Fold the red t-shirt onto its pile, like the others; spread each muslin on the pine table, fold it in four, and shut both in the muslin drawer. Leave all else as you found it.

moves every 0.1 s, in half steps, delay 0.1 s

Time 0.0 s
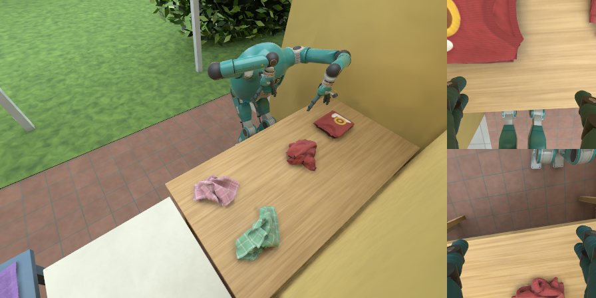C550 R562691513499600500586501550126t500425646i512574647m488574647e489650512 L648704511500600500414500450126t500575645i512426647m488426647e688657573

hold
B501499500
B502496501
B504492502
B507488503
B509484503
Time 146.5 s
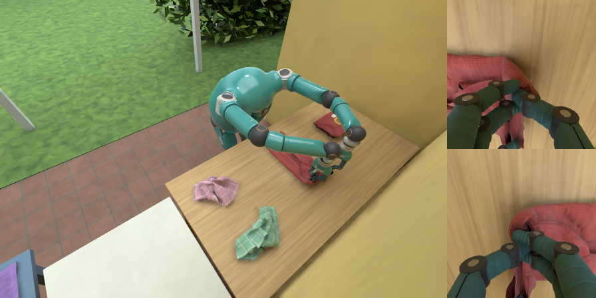C550 R618725392508599506441500581000t500503640i512497642m488499643e541668408 L643723407490599492559500419000t500497643i512490647m488502644e647674486

hold
Rt500518488
hold
hold
Rt500518487m500484491
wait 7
R493482509 L491482511
R487464520500498498500 L485466522
R482456527 L482458529
R482460529502500500500i500486492 L480462531
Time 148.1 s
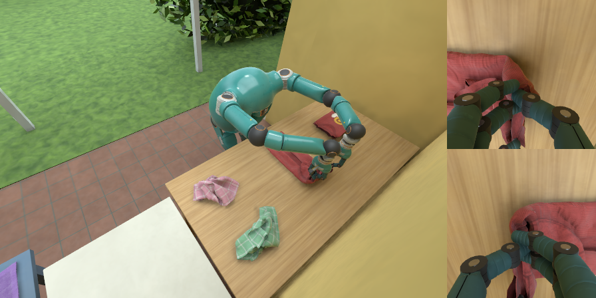C550 R616721394509599506441500580000t500503640i512496642m488499643e538666408 L642720410490599492559499419000t500497643i512490647m488502644e649672488

R482464527 L480464531
R485472522502500498500 L483472525
hold
Rt500519487 L498498502
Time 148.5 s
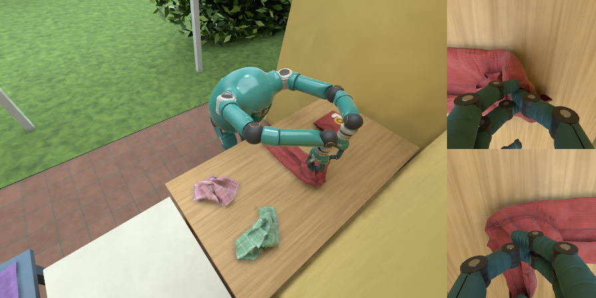C550 R612713399510599507441500580000t500503640i512496642m488499643e533661406 L637712416491599492559499419000t500497643i512490647m488502644e654669492

hold
Rt500516490i500489494m500486493
Rt500510493i500493496m500491495
Rt500505497i500497499m500495498
R500500500t500499500i500502502m500500501 L500500500
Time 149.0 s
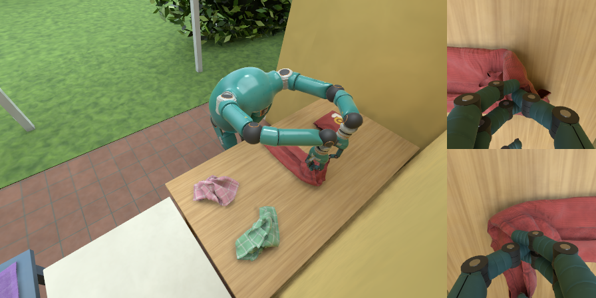C550 R612713400510599507440500580000t500503641i512497642m488499644e532661406 L637712416490599492559500419000t500497643i512490647m488502644e654669493

Rt500493503i500507504m500504503
Rm500504502
Rt500494502
Rt500494502i500506502m500504501
hold
Rt500493502i500507503
Ri500507503
Rt500493502m500504502
Rt500493502i500508503m500505502
Rt500493502
Rt500493502
Rt500493502m500505502
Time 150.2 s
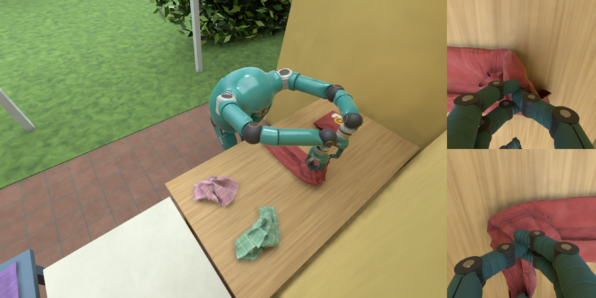C550 R612713400510599507440500580000t500499640i512499644m488503646e532661406 L637712416490599492559500419000t500497643i512490647m488502644e654669493

Ri500509504
Rt500493503
Rm500499500
hold
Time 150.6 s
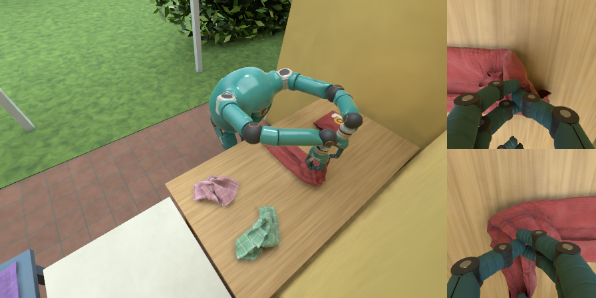C550 R612713400510599507440500580000t500494641i512504647m488507647e532661406 L637712416490599492559500419000t500497643i512490647m488502644e654669493

Rt500507497i500496497m500493496
Rt500495502i500501500m500500501
Rt500494503i500501501m500501501
Rt500494503i500502501
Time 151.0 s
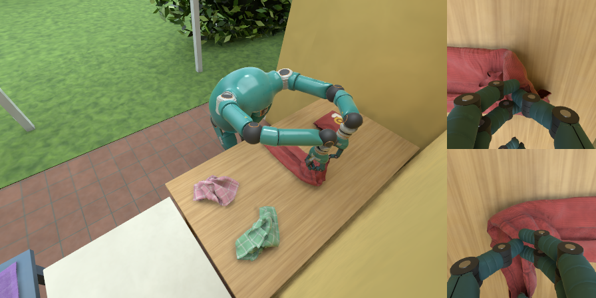C550 R612713400510599507440500580000t500494641i512505646m488504646e532661406 L637712416490599492559500419000t500497643i512490647m488502644e654669493

Ri500499500
Rt500500501
Rt500501501
Rt500502501m500499500
Rt500503500i500499500
Rt500504500
Rt500504500
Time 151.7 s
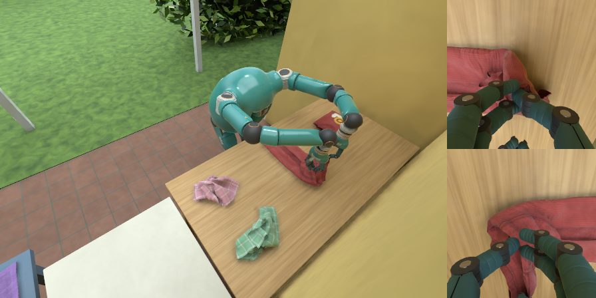C550 R612713400510599507440500580000t500489645i512505647m488505647e532661406 L637712416490599492559500419000t500497643i512490647m488502644e654669493

Ri500497499m500498499
Rt500513493i500488494m500489494
Rt500521487i500482490m500482490
Rt500522486i500482490m500482490
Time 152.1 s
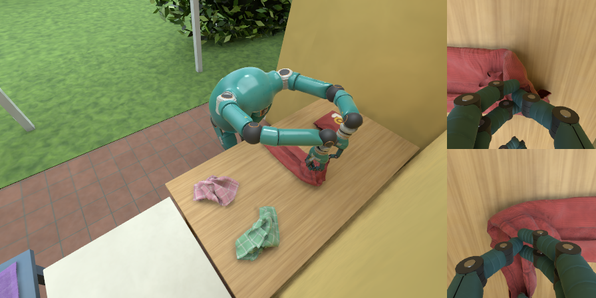C550 R612713400510599507440500580000t500494645i512502646m488503646e532661406 L637712416490599492559500419000t500497643i512490647m488502644e654669493

Rt500514491i500488493m500488493
Rt500507496i500494497m500494497
Rt500501499i500499499m500499499
Rt500497501i500502501m500502501
Ri500502501m500502501
hold
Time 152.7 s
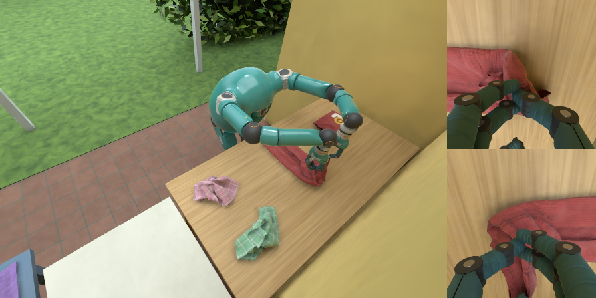C550 R612713400510599507440500580000t500494644i512502646m488502646e532661406 L637712416490599492559500419000t500497643i512490647m488502644e654669493

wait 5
Rm500499500
hold
Ri500499500
hold
hold
Rt500501500
hold
hold
hold
R505504493
R510508486498500502500t500497501i500504500m500504500
R514510484499500504500t500484502i500517501m500517501
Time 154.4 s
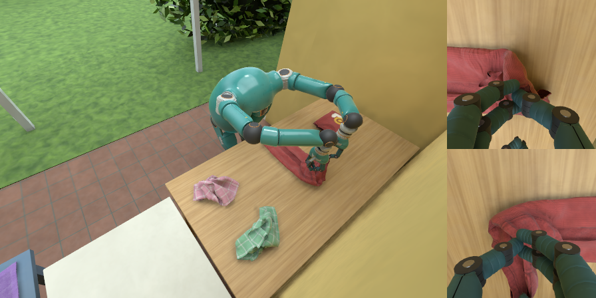C550 R613714399510599507440500580000t500494644i512502646m488502646e533661406 L637712416490599492559500419000t500497643i512490647m488502644e654669493

R514510486499500504500t500476502i500524501m500529501
R512510486496502503500t500475500i500527500
R512510484496502503500m500518500
R512512486498500502500
